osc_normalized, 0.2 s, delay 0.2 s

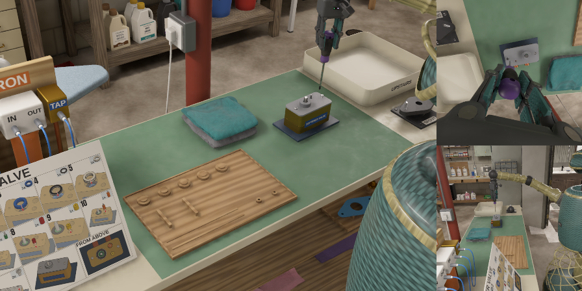R 731 -432 286, 3 -3 -100, 49 87 -1, 31. Base. Camera -243 816 1043, 61 -52 -60, -63 -77 3

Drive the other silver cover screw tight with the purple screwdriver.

[-0.001, -0.008, -0.017, 0.000, 0.003, 0.410, 0.61, 0.000, 0.000, 0.000]
